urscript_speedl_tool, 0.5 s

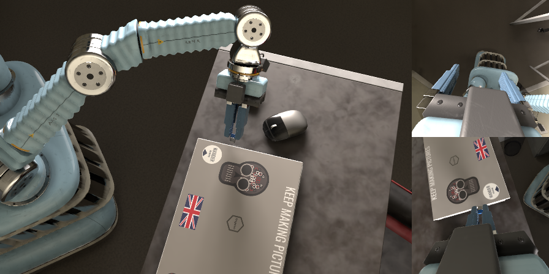R 58 908 489, -12 78 -61, -93 13 35, 13. L -310 746 970, 0 100 0, 44 0 -90, 94. Camera 959, 0 89 46, 100 0 0

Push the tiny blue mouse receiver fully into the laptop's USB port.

speedl(in_tool([-0.027, 0.039, -0.012, 0.01, 0.20, -0.29]), a=5) # right
rq_move(255) # right
speedl(in_tool([0.000, -0.001, 0.000, 0.00, 0.00, 0.00]), a=5) # left
rq_move(0) # left
